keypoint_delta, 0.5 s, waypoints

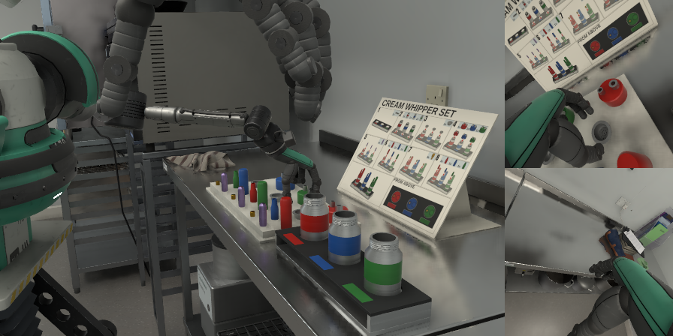R -28 28 287, -1 100 0, 99 1 -13, 96, tips 15 -12 123, 21 106 124, 4 106 125, -13 107 122, -28 104 102. L 105 364 1124, 0 100 0, -87 0 -48, 50, tips 15 -16 124, 24 -81 126, 6 -80 125, -10 -40 65, -21 -39 59. Base. Camera 426, -1 25 97, 100 3 0

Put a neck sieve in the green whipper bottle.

R500500500 L500544499499500499506499503t500503500i501500500m500499500r500500501l500500501 B500500500
